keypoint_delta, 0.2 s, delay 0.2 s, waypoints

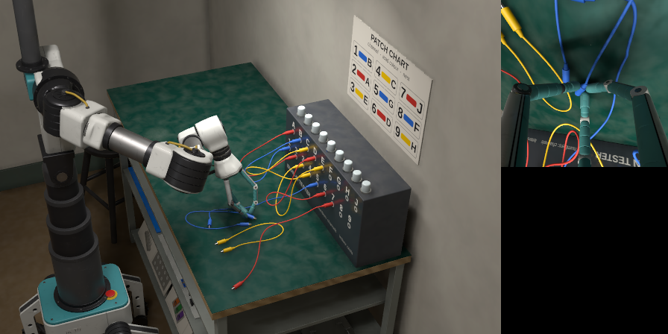R -12 1468 1763, 36 91 -21, 35 7 93, 9, tips 0 -14 197, 7 5 196, -8 5 198. Base. Camera 1489, 0 59 81, 100 0 0

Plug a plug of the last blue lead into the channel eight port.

R507500502499501501497500491t500500501i499500500m500499500 B500500500
